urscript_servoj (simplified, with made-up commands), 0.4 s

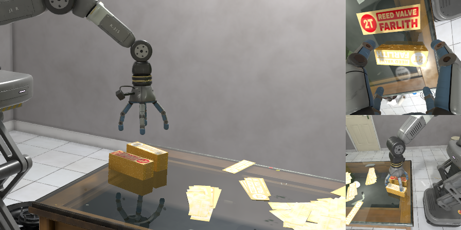R joints -26 64 63 -6 48 -85, 491 213 117, 10 -3 -99, -42 90 -7, 121, tips 0 -68 123, 67 0 123, 0 67 123, -67 0 123. Torso joints 274. Camera 1223 -1218 554, -40 89 -24, 91 42 6
servoj([-0.4582, 1.1179, 1.1079, -0.1024, 0.8380, -1.4849])
rq_move(9)
set_thumb([0.000, -0.068, 0.123])
set_index([0.067, 0.000, 0.123])
set_middle([0.000, 0.067, 0.123])
set_ring([-0.067, 0.000, 0.123])
set_torso([0.274])

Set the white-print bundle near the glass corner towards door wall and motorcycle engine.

servoj([-0.4409, 1.2248, 0.9964, -0.1130, 0.8264, -1.5126])
rq_move(10)
set_thumb([0.000, -0.067, 0.124])
set_index([0.067, 0.000, 0.124])
set_middle([0.000, 0.067, 0.124])
set_ring([-0.067, 0.000, 0.124])
